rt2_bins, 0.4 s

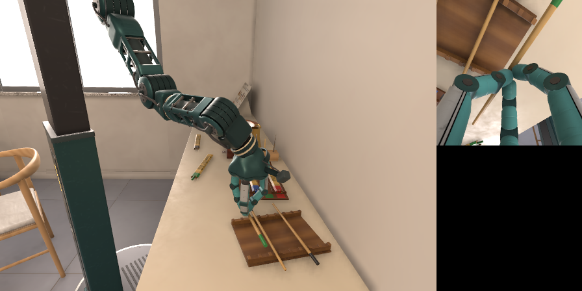R 158 -543 118, 0 0 -100, -89 47 0, 3, tips 0 -4 151, 11 6 154, -11 6 154. Base. Camera -212 -864 460, 61 71 -35, 76 -65 1

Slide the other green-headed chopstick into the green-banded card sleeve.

0 128 128 156 128 128 128 255 128 128 128 128 128 128 128 128 128 128 128 128
